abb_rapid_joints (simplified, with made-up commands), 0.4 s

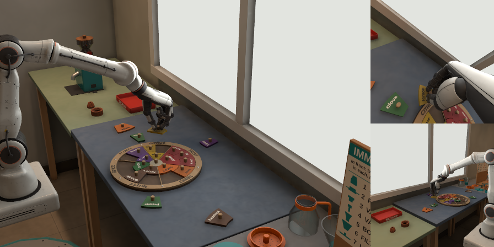R joints 9 2 111 1 34 -22, 635 -50 861, 1 1 -100, 100 -4 0, 3, tips 21 53 176, 34 77 178, 8 78 177, -14 60 82, -31 58 75. Torso joints 307. Base. Camera -122 -1614 1696, 44 78 -43, 87 -50 -1
MoveAbsJ [9.1,2.1,111.4,0.7,34.5,-22.0], v10, fine, tool0;
g_MoveTo 3.2;
Set_thumb [20.9,53.0,176.2];
Set_index [33.5,77.0,178.1];
Set_middle [8.4,78.0,177.3];
Set_ring [-14.3,60.1,81.8];
Set_little [-30.8,58.4,74.5];
Set_torso [307.2];
Set_base [0.0,0.0,0.0];

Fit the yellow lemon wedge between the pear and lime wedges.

MoveAbsJ [6.5,1.0,112.7,-24.4,35.8,14.9], v300, fine, tool0;
g_MoveTo 0.0;
Set_thumb [22.1,57.5,174.8];
Set_index [33.5,74.4,177.5];
Set_middle [8.3,76.9,176.5];
Set_ring [-14.4,60.3,81.2];
Set_little [-30.2,58.4,74.6];
Set_base [0.0,-0.1,0.0];
